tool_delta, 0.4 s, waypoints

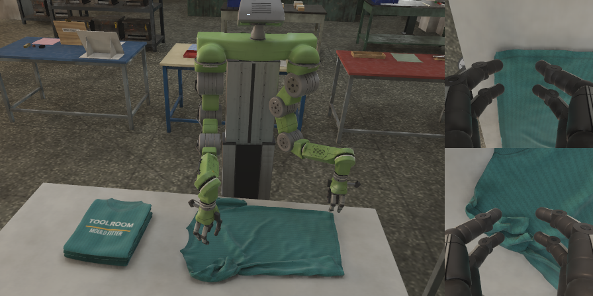R -41 1033 1061, 0 100 0, 57 0 82, 41, tips 18 -29 147, 18 29 146, -18 29 147, -18 -29 147. L 519 1064 1291, -1 100 0, -11 0 -99, 40, tips 18 28 147, 18 -28 147, -18 -28 146, -18 27 147. Base. Camera 1160, 1 51 86, 100 -1 0

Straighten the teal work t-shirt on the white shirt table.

R475499515501500556501t500500500i500500500m500500500r500500500 L494482519500500500501t500500500i500499500m500500500r500500500 B500500500
